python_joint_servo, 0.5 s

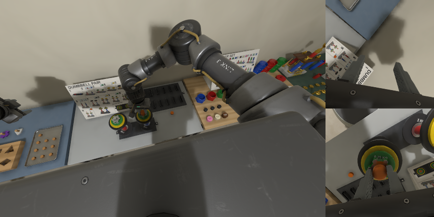R joints 88 -9 -115 90 -65 -2 -156, 433 35 259, 0 -1 -100, 26 97 -1, 29. L joints 87 84 -101 107 -40 -35 44, 535 608 389, 65 29 -71, 56 45 70, 61. Torso joints 929. Base. Head -14 62. Camera 113 -15 860, 46 -11 -88, -24 -97 0
right.servo_j([1.540, -0.150, -2.012, 1.577, -1.140, -0.035, -2.726])
right.gripper.move(0.029)
left.servo_j([1.511, 1.457, -1.771, 1.865, -0.694, -0.610, 0.770])
left.gripper.move(0.061)
torso.move(0.929)
base.move(0.000, 0.000, 0.000)
head.move(-0.241, 1.080)

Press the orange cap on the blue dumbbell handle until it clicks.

right.servo_j([1.551, -0.147, -2.003, 1.591, -1.147, -0.031, -2.717])
right.gripper.move(0.027)
left.servo_j([1.511, 1.461, -1.771, 1.870, -0.693, -0.612, 0.771])
